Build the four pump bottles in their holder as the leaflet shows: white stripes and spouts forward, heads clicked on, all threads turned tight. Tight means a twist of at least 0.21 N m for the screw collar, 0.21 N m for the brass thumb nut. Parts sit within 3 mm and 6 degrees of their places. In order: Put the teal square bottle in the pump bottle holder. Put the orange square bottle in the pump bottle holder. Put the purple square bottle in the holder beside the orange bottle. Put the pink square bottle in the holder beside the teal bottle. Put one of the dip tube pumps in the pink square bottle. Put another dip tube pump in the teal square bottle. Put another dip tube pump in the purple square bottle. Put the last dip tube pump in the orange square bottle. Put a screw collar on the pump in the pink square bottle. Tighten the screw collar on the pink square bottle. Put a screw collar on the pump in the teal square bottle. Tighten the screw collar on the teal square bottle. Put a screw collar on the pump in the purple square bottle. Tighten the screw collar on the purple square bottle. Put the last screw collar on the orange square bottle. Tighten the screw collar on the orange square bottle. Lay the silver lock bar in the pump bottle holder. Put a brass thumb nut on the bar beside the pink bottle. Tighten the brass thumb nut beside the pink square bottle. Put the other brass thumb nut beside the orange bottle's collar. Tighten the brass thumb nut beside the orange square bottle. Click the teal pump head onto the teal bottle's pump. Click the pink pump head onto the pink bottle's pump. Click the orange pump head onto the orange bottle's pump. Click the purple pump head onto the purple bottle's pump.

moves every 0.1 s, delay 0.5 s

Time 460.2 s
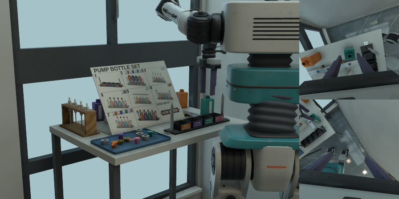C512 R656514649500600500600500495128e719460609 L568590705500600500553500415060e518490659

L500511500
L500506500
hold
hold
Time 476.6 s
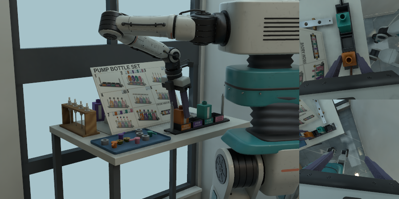C512 R637514652500600500598500519128e707460629 L533600642519597516563500423055e467505587

L500475500500500500505
L498460500
L493448501
L484444501499500501500
L474446501498501501500
L462454501497501502500
L452462502497502503500
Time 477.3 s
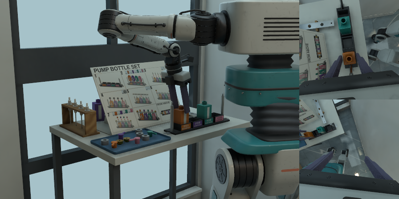C512 R637514652500600500598500519128e707460629 L533593642519597516564500423055e467504585

L446469502497502503500
L442474502497502503500
L440477502497501504500
L440477503497501504500
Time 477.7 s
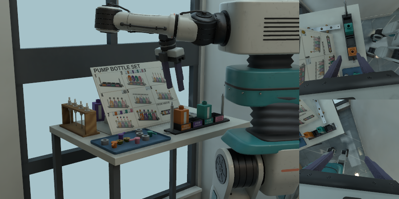C512 R637514652500600500598500519128e707460629 L524569642518597515563500422060e465500574

L440477503497502504500
L440478502498502504500e501492504
L444480502498501504500e501491506
L450485502498501504500e501492510
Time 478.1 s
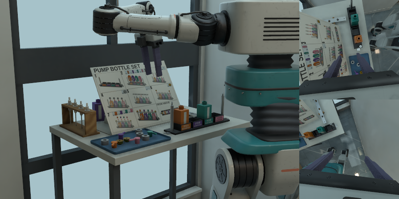C512 R637514652500600500598500519128e707460629 L500556643515598511561500420060e465501566

L464495502498501503500e501494508
L477503501499500503500
L488504501
L496502500
